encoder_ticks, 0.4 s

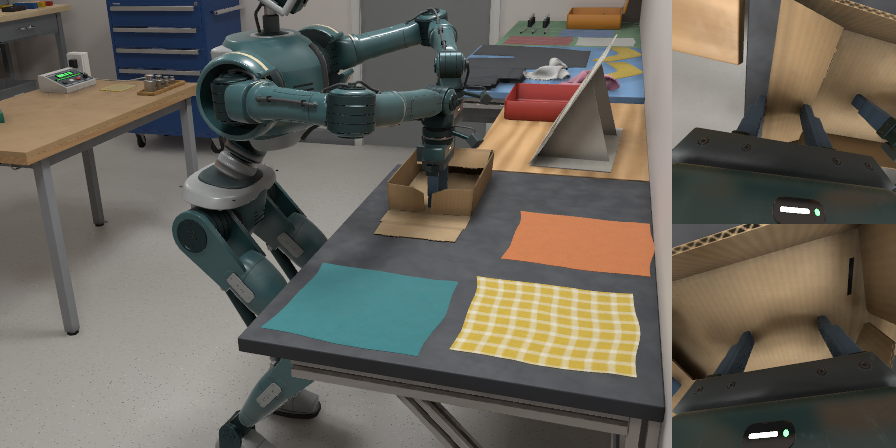R joints 93 23 -98 100 -89 83 -106, 433 -48 795, 1 0 -100, 4 -100 0, 90. L joints 105 37 -105 111 99 -81 73, 411 127 839, 0 0 -100, 2 -100 0, 48. Torso joints 255. Base. Camera 809 -1572 1358, -35 86 -37, 93 36 -4
3103,2311,931,3184,1036,2987,847,90,3242,2474,858,3315,3180,1129,2874,48,255,0,0,2048

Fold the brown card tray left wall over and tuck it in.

3101,2311,929,3183,1034,2985,846,90,3235,2474,854,3313,3173,1134,2872,42,254,0,0,2048
